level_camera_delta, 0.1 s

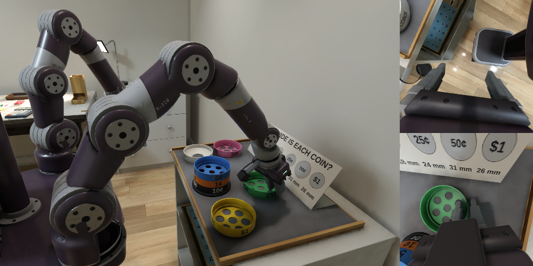R 241 436 595, 35 91 24, 57 0 -82, 22. L -263 418 822, 23 94 -25, -82 5 -57, 94. Camera 486, 1 40 92, 100 -1 0

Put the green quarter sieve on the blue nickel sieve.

R500507500500500500500 L500500500500500500500
